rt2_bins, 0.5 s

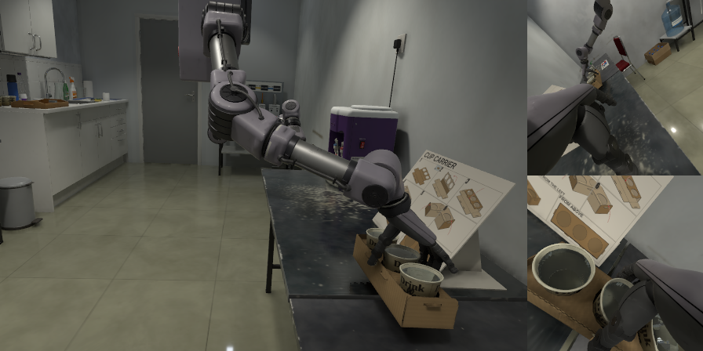R 427 -573 839, -12 0 -99, 99 -4 -12, 95, tips 21 -14 122, 25 97 124, 5 96 124, -15 95 119, -44 121 87. L 301 82 923, 0 -14 -99, 3 99 -14, 71, tips 15 12 123, 26 -105 125, 5 -44 74, -11 -40 66, -27 -37 59. Base. Camera 45 -1201 1192, 12 96 -25, 99 -11 5

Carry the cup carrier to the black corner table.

0 128 128 128 128 128 128 43 128 128 128 128 128 128 128 128 128 128 128 128 128 128 128 128 128 128 128 128 128 65 128 128 128 128 128 128 128 128 128 128 128 128 128 128 128 143 40 128
